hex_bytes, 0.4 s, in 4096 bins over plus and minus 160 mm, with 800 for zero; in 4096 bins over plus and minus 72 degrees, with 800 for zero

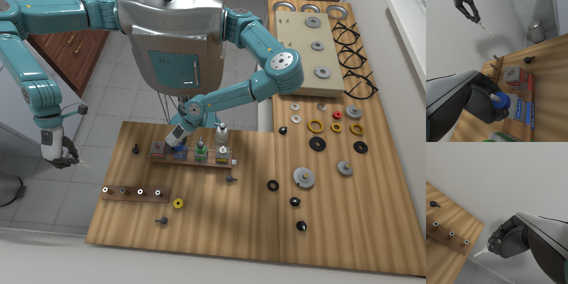R -446 632 239, 0 100 0, -19 0 -98, 0, tips 15 39 124, 24 51 126, 6 56 125. L -133 764 342, 1 100 0, 77 -1 64, 31, tips 15 -24 124, 24 -71 125, 6 -69 125. Base. Camera 893, 1 90 43, 100 -1 0

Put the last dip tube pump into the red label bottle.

800800800800800800FFF8008008008008008008008008007FC8038048017FE982D2F800800800800800800800800800800800800
